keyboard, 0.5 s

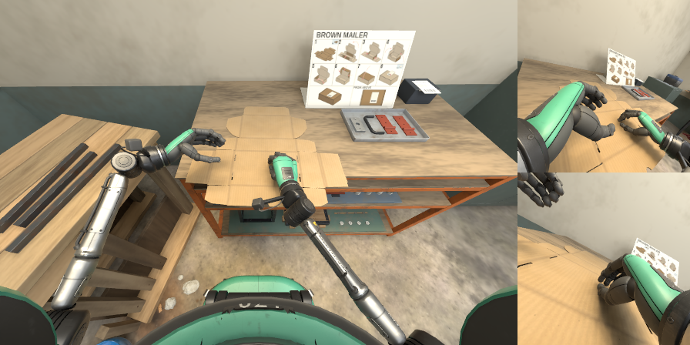R 46 480 378, -22 73 65, 1 -66 75, 3, tips 17 43 121, 21 61 125, 4 61 125, -12 62 122, -28 63 109. L -118 368 351, 91 42 -2, -14 26 -96, 45, tips 15 -17 124, 21 -77 125, 4 -77 125, -12 -77 122, -27 -79 109. Base. Head 0 46. Camera 495, 0 81 59, 100 0 0

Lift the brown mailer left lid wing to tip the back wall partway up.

R> d15 r40 s34 e2 z45 L> a21 r13 w65 k14 q8 l2
